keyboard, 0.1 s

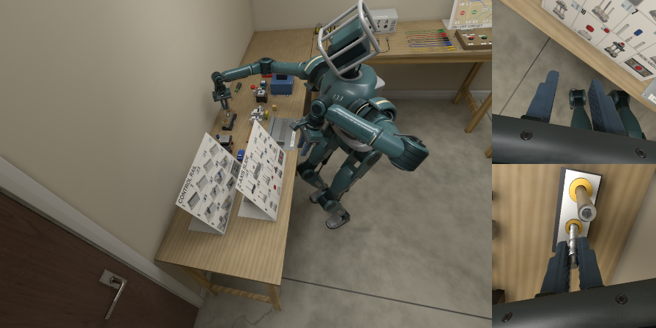R -286 957 1279, 0 100 0, -99 0 -17, 11. L 107 752 670, -30 95 -5, -17 0 99, 35. Base. Camera 1912, -12 76 63, 99 16 0

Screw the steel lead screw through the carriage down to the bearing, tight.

R> e12 x2
